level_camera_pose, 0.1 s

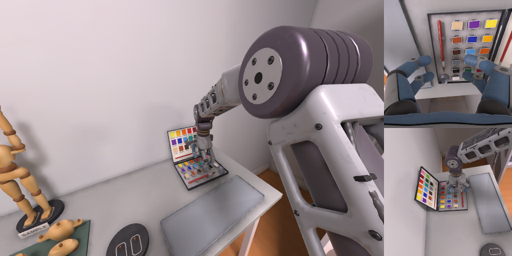R 51 409 527, 0 100 1, -44 -1 90, 58, tips 18 -37 138, 18 37 137, -18 37 137, -18 -37 137. Base. Head 18 24. Camera 522, 0 40 92, 100 0 0
R513602382500600501456499590058t500500500i500500500m500500500r500500500 B500500500 E500500

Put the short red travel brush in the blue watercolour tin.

R512593385500600501456499590077t500489509i500511509m500511509r500489509
